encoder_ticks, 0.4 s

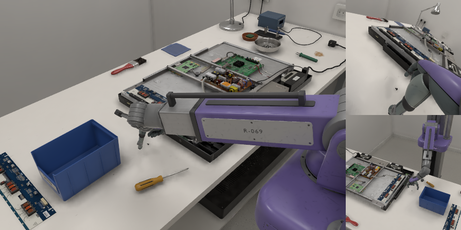R joints -17 74 84 -40 -69 109, 651 73 841, 19 6 -98, 27 -96 0, 52, tips 15 -5 122, 15 86 115, 6 37 87, -9 32 78, -18 32 71. Torso joints 689. Camera -45 626 1596, 57 -56 -59, -71 -70 -2
1849,2893,84,1591,1258,3283,52,15,-5,122,15,86,115,6,37,87,-9,32,78,-18,32,71,689

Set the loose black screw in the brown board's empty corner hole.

1858,2891,109,1628,1207,3222,28,15,12,110,17,68,106,6,37,87,-9,31,78,-18,32,71,689
